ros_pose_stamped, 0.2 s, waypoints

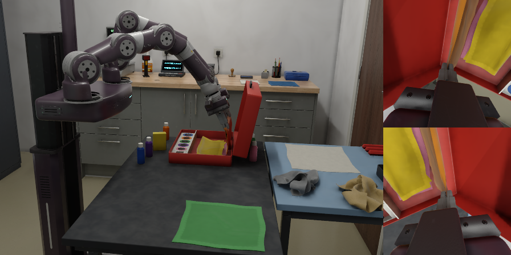R 546 157 156, 43 -1 -90, 90 -1 43, 3. L 549 355 158, 49 1 -87, -87 1 -49, 4. Base. Camera 569 -1372 586, -11 95 -28, 99 12 1
right_pose: {position: {x: 0.5463, y: 0.1568, z: 0.1561}, orientation: {x: 0.694, y: 0.686, z: 0.153, w: 0.157}}
right_gripper: {position: 0.0031}
left_pose: {position: {x: 0.5495, y: 0.3545, z: 0.1578}, orientation: {x: -0.681, y: 0.688, z: -0.172, w: 0.185}}
left_gripper: {position: 0.0035}
base: {forward: 0.0000, left: 0.0000, turn_left: 0.000}

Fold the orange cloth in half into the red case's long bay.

right_pose: {position: {x: 0.5461, y: 0.1540, z: 0.1392}, orientation: {x: 0.694, y: 0.686, z: 0.152, w: 0.160}}
right_gripper: {position: 0.0000}
left_pose: {position: {x: 0.5496, y: 0.3542, z: 0.1424}, orientation: {x: -0.682, y: 0.690, z: -0.153, w: 0.186}}
left_gripper: {position: 0.0062}
base: {forward: -0.0002, left: 0.0001, turn_left: 0.000}
